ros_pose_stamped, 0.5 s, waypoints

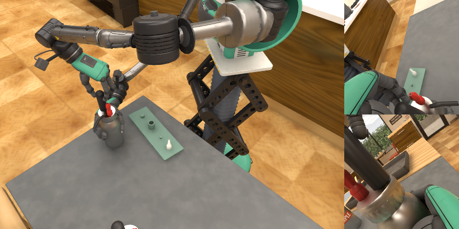R 459 200 91, -29 92 -26, 95 30 1, 48, tips 15 14 123, 21 76 125, 5 77 125, -12 82 121, -26 87 108. L 475 166 238, 1 0 -100, 94 -35 1, 23, tips 15 -27 124, 24 -66 126, 6 -65 125, -10 -43 56, -22 -42 51. Base. Camera 355 781 794, -12 -66 -74, -98 18 1
right_pose: {position: {x: 0.4595, y: 0.2003, z: 0.0915}, orientation: {x: -0.469, y: -0.641, z: -0.362, w: 0.489}}
right_gripper: {position: 0.0477}
right_thumb: {thumb_x: 0.0155, thumb_y: 0.0139, thumb_z: 0.1232}
right_index: {index_x: 0.0213, index_y: 0.0759, index_z: 0.1247}
right_middle: {middle_x: 0.0047, middle_y: 0.0773, middle_z: 0.1249}
right_ring: {ring_x: -0.0116, ring_y: 0.0823, ring_z: 0.1208}
right_little: {little_x: -0.0258, little_y: 0.0872, little_z: 0.1080}
left_pose: {position: {x: 0.4747, y: 0.1659, z: 0.2384}, orientation: {x: 0.823, y: 0.569, z: 0.003, w: 0.005}}
left_gripper: {position: 0.0233}
left_thumb: {thumb_x: 0.0146, thumb_y: -0.0274, thumb_z: 0.1244}
left_index: {index_x: 0.0244, index_y: -0.0659, index_z: 0.1259}
left_middle: {middle_x: 0.0064, middle_y: -0.0654, middle_z: 0.1253}
left_ring: {ring_x: -0.0101, ring_y: -0.0428, ring_z: 0.0558}
left_little: {little_x: -0.0218, little_y: -0.0417, little_z: 0.0509}
base: {forward: 0.0000, left: 0.0000, turn_left: 0.000}

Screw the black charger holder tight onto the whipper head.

right_pose: {position: {x: 0.4594, y: 0.2008, z: 0.0901}, orientation: {x: -0.470, y: -0.641, z: -0.360, w: 0.488}}
right_gripper: {position: 0.0330}
right_thumb: {thumb_x: 0.0167, thumb_y: 0.0538, thumb_z: 0.1133}
right_index: {index_x: 0.0203, index_y: 0.0536, index_z: 0.1203}
right_middle: {middle_x: 0.0046, middle_y: 0.0636, middle_z: 0.1209}
right_ring: {ring_x: -0.0120, ring_y: 0.0743, ring_z: 0.1199}
right_little: {little_x: -0.0260, little_y: 0.0860, little_z: 0.1083}
left_pose: {position: {x: 0.4757, y: 0.1670, z: 0.2416}, orientation: {x: 0.492, y: 0.871, z: 0.004, w: 0.005}}
left_gripper: {position: 0.0389}
left_thumb: {thumb_x: 0.0146, thumb_y: -0.0194, thumb_z: 0.1244}
left_index: {index_x: 0.0234, index_y: -0.0739, index_z: 0.1259}
left_middle: {middle_x: 0.0064, middle_y: -0.0737, middle_z: 0.1252}
left_ring: {ring_x: -0.0100, ring_y: -0.0407, ring_z: 0.0636}
left_little: {little_x: -0.0210, little_y: -0.0397, little_z: 0.0572}
base: {forward: 0.0000, left: 0.0001, turn_left: 0.000}
